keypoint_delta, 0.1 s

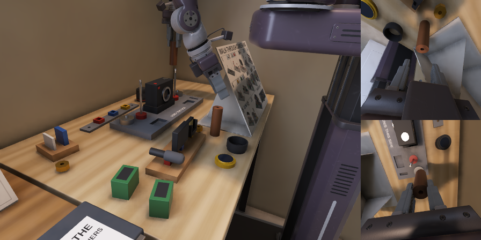R -21 84 967, -1 100 1, -90 -1 44, 29. L 130 185 655, 52 85 9, -14 -1 99, 48. Base. Camera 331, 2 40 92, 100 -5 0

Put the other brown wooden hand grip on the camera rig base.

R513487481476500511528501486 L500506500498502500499502501 B500500500
